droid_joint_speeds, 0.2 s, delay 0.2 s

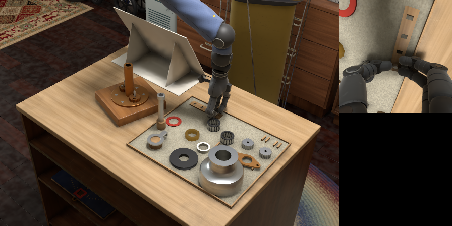R joints 90 29 -124 110 -58 -13 5, 635 -132 19, 2 -2 -100, -96 28 -2, 13, tips 0 -19 158, 15 17 160, -15 17 160. Torso joints 842. Base. Camera 2101 -9 1175, -77 -16 -62, -21 98 0

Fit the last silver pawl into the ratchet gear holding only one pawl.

[0.00, 0.00, 0.00, 0.00, 0.00, 0.00, 0.00, 0.96, 0.000, 0.017, -0.003, 0.000, -0.011, 0.002, 0.000, -0.011, 0.004, 0.000, 0.000, 0.000, 0.00]
